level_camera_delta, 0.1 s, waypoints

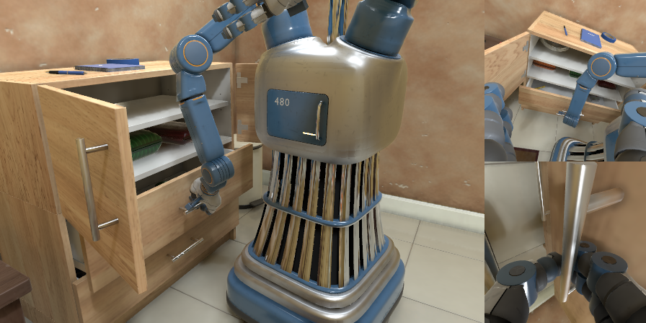R -137 503 1043, -30 74 60, -67 -61 42, 0, tips 0 -11 115, 15 7 118, -15 14 119. L 9 -54 680, -77 32 55, 43 -37 82, 115, tips 0 72 116, 15 -71 117, -15 -71 117. Camera 877, 0 33 95, 100 1 0

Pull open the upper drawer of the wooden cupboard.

R566500458498500496500t500513491i500490494m499483489 L500500500
